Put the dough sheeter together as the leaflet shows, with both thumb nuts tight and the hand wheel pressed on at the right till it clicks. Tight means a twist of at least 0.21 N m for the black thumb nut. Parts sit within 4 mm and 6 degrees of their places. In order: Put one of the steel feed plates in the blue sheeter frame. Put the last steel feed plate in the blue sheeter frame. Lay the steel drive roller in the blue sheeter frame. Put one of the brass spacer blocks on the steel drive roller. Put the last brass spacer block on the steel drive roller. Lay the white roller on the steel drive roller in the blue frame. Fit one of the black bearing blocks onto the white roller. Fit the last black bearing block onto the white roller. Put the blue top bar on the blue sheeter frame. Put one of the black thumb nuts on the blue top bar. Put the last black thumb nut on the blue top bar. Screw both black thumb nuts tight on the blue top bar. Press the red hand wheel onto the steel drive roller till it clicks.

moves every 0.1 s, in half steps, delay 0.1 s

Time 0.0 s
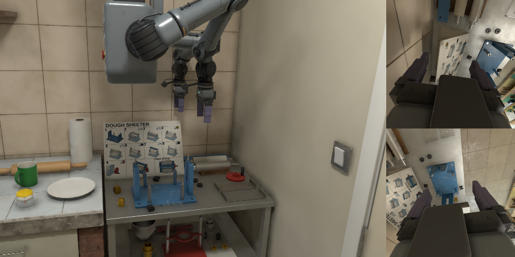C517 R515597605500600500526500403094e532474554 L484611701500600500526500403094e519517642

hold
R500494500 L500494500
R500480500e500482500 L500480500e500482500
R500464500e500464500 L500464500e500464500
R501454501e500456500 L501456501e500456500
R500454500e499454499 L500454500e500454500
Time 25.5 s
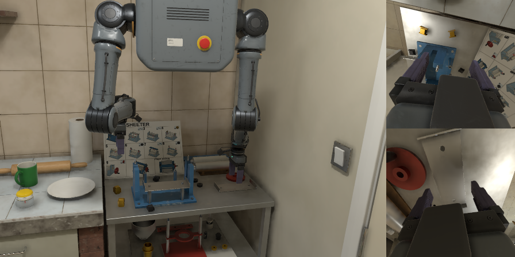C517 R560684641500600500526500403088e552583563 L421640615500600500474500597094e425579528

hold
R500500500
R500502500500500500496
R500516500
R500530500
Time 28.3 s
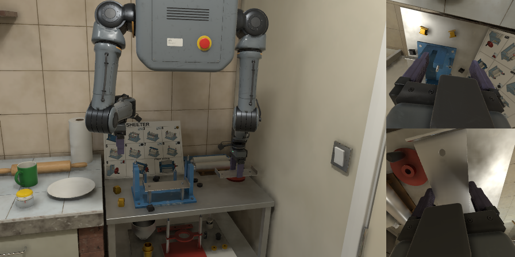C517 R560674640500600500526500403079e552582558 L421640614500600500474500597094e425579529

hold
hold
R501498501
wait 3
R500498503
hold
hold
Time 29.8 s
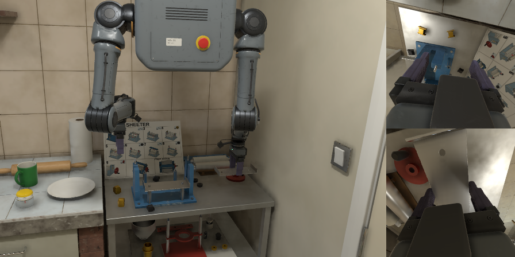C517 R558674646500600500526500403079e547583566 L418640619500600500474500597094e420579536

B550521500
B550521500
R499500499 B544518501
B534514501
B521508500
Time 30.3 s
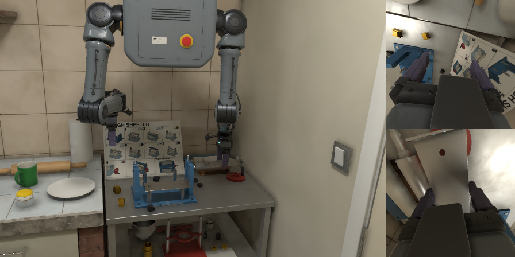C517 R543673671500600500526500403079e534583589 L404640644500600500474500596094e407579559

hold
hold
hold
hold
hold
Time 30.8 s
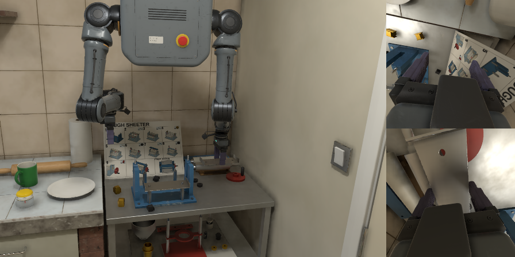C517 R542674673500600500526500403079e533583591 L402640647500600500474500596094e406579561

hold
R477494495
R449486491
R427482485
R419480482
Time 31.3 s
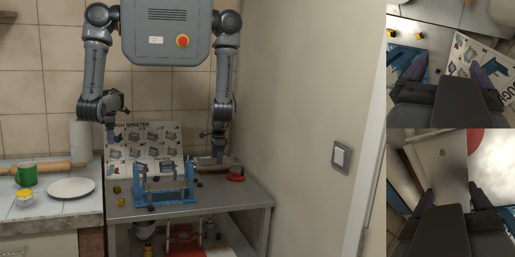C517 R534672672500600500526500403079e533582588 L402640647500600500474500596094e406579561

R410478482
R406478481
R403478478
R403480476
R404482471
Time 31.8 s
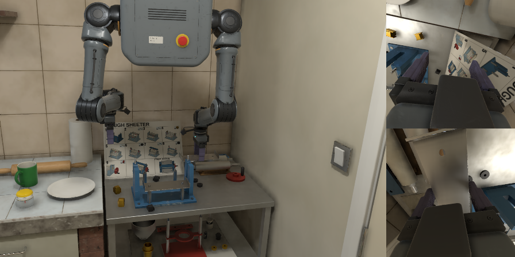C517 R509666667500600500526500403079e534582586 L402640647500600500474500596094e406579561

R405484470
R408488464
R408492458e498502517
R409496454e495502517
R414498448e488502513
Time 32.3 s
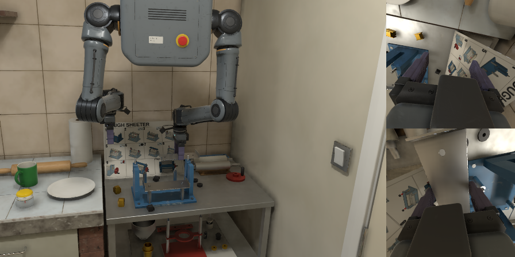C517 R483663657500600500526500403079e534582590 L402640647500600500474500596094e406579561

R424504438e485502502
R435510429e487500493
R457514425
R479514431
R496514442
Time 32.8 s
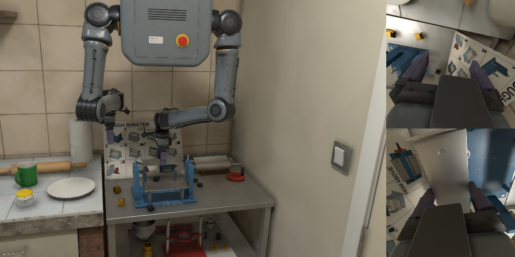C517 R466665639500600500526500403079e532582588 L402640647500600500474500596094e406579561

R504512457
R505506477
hold
hold
hold
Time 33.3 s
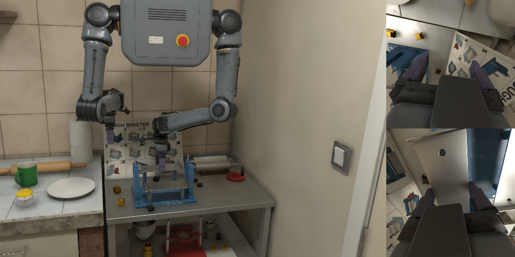C517 R466668631500600500526500403079e533581585 L402640647500600500474500596094e406579561

hold
R499504501
R499508501
R500508500
R500508500
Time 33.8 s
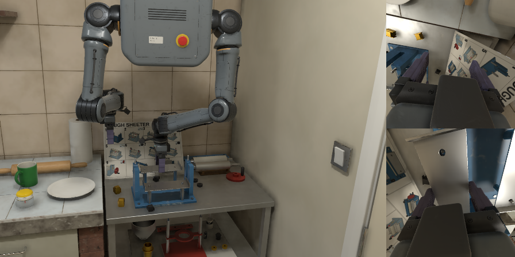C517 R466669632500600500526500403079e533581585 L402640647500600500474500596094e406579561

R500508500
R499508501
R500508500
R500508500
R500508500
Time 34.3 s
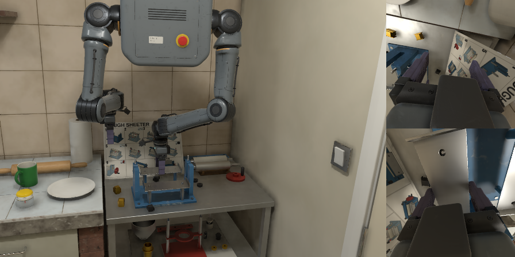C517 R466672632500600500526500403079e531581584 L402640647500600500474500596094e406579561

R500508500
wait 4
R501502499
hold
hold
R500498500
hold
hold
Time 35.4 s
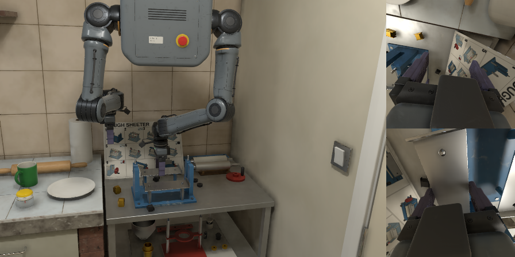C517 R466673631500600500526500403079e531581584 L402640647500600500474500596094e406579561

hold
R500500500500500500514
R500500500500500500509
hold
hold
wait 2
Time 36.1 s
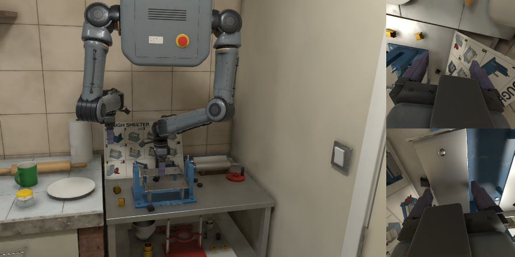C517 R466673632500600500526500403088e530581584 L402640647500600500474500596094e406579561

R500492500
R503468500
R513450509
R538450530
R560456550
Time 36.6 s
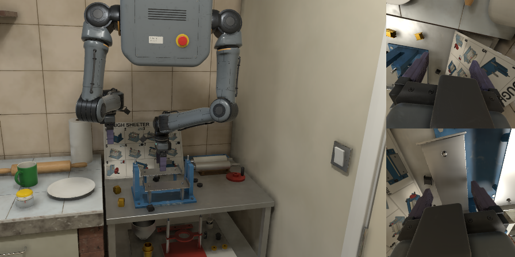C517 R470664634500600500526500403088e537581585 L402640647500600500474500596094e406579561

R573462562
R576468565
R579478568
R581486569
R581492569
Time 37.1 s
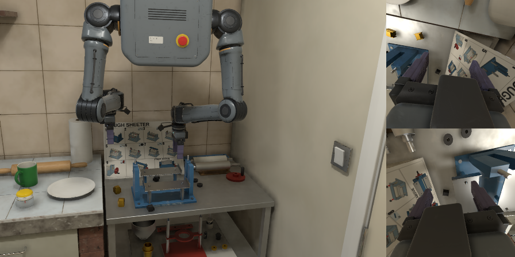C517 R491656652500600500526500403088e542580583 L402640647500600500474500596094e406579561

R581498569
R581502569
R581508569
R581518569
R578530566
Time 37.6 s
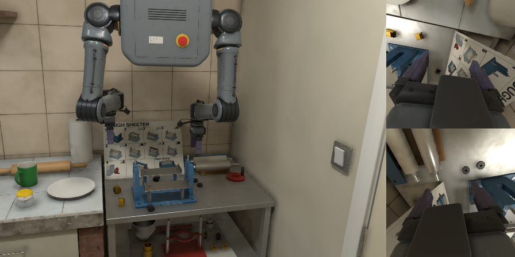C517 R514658671500600500526500403088e534582586 L402640647500600500474500596094e406579561

R572542564
R565550557
R557552547e496504554
R545548536e505502548
R534540528
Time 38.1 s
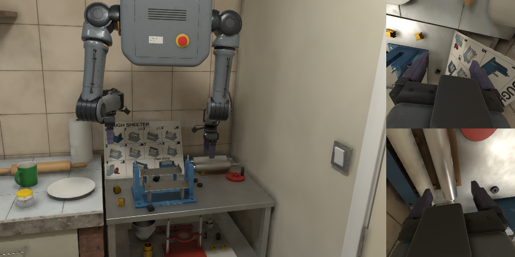C517 R530671685500600500526500403088e530583601 L402640647500600500474500596094e406579561

R521530519
R510514509
hold
R501500499
hold
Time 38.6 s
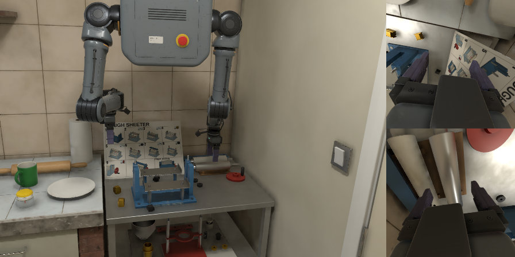C517 R533675688500600500526500403088e530583605 L402640647500600500474500596094e406579561

R500506500500500500483
R500518500
R500528500
R500536500
R499538501
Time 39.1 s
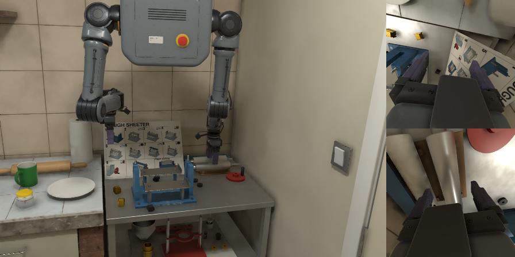C517 R533681688500600500526500403073e530583608 L402640647500600500474500596094e406579561

R500536500
R500530500
R500524500
R500516500
hold
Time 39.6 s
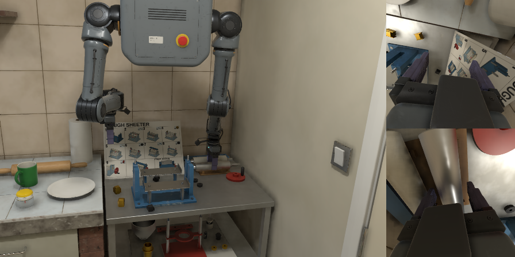C517 R533688688500600500526500403071e530583613 L402640647500600500474500596094e406579561

hold
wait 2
R500500500500500500460 L500500500500500500460
R500500500500500500460 L500500500500500500460
R500500500500500500460 L500500500500500500460
hold
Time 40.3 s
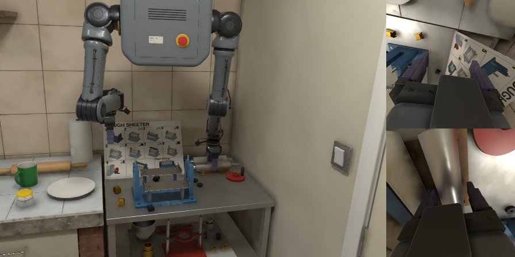C517 R533689688500600500526500403056e530583613 L402640647500600500474500596080e406579561

R500500500500500500460 L500500500500500500468
R501500499500500500490
R501500499500500500490
R501500499500500500490
R500490500 L504504493500502500500
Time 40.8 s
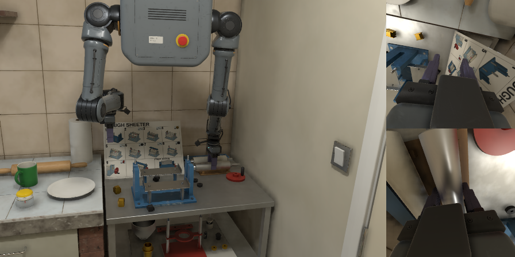C517 R533688688500600500526500403052e530583613 L402640647500600500474500596048e406579561

R499466499 L510512477500510500500
R493438493 L517522461500518500500
R476418475 L522526450500526500500
R460418455 L525526441500534500500
R449422440 L524524435500540500500
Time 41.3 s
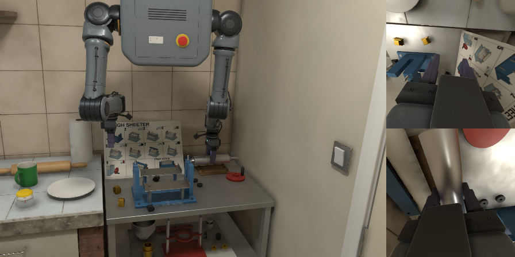C517 R528673681500600500526500403052e529583598 L407645636500600500494500600048e413575550

R447426437 L529522437500544500500
R447424440 L529518437500548500500
R448424441 L527512438500550500500
R448426438 L525508441500550500500
R447428437 L525506444501550499500
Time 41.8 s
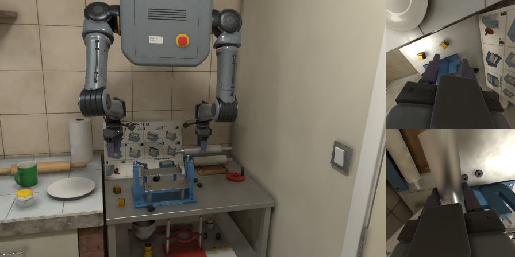C517 R514654664500600500526500403052e538580579 L414650618499600500539501592048e416566535

R445428436 L523506445501550499500
R444432434 L523508448500550500500
R439442430 L522514450500552500500
R436452425 L522522447500550500500
R435462421e561492551 L523534445500550500500
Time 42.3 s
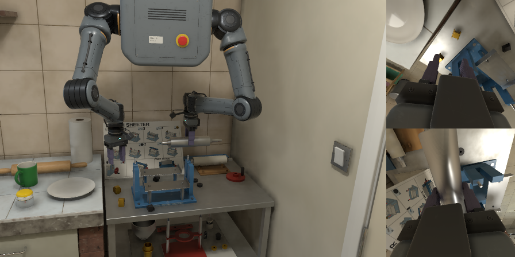C517 R497638644500600500526500403052e561576584 L420653603500600500577500563048e407557525

R433472419e541496559 L522544450500548500500
R432484418e520502570 L519552453500546500500
R433496419e500508568 L518558457499542499500
R436512419e480512555 L515562463499534499500
R442528427e466514534 L514562470501528499500
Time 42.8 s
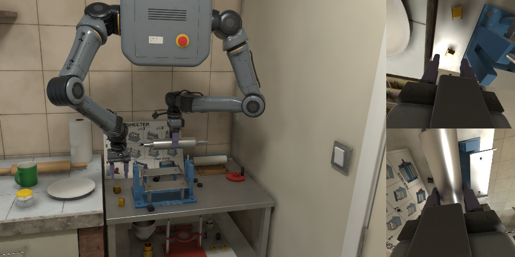C517 R478636621500600500526500403052e565577600 L425668590500600500596500527048e396557526

R454546447e462514506 L510556474501524499500
R469554466e465512484 L508548480500520500500
R484550482e478508477 L509540484500514500500
R494536495 L507528490500510500500
R500516503 L504512496
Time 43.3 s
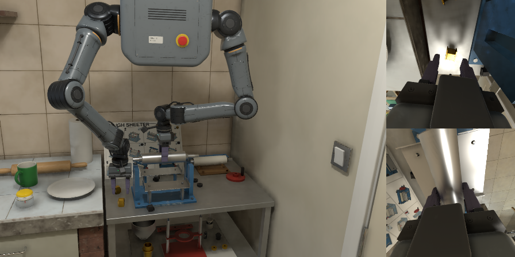C517 R471650612500600500526500403052e557580597 L428680585500600500600500510048e396561531

hold
hold
L500500500
hold
hold
R497494503
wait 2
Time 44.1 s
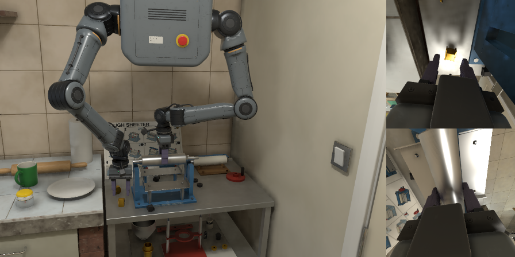C517 R471651612500600500526500403052e557580597 L427681585500600500600500509048e396561531

hold
hold
R500498503
R500502503
R501504501
R500504500
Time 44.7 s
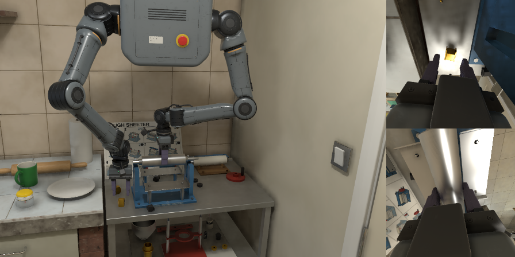C517 R471652613500600500526500403052e557580596 L427681585500600500600500509048e396561531

R500504500
R500504500
R500502500
R499502501
R499504501
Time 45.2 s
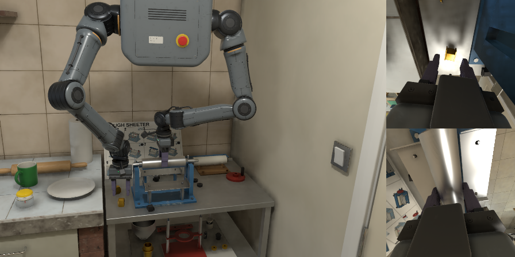C517 R471655613500600500526500403052e556580594 L427681585500600500600500509048e396561531

R500504500
R500500500
hold
hold
hold
R501508501 L500512500
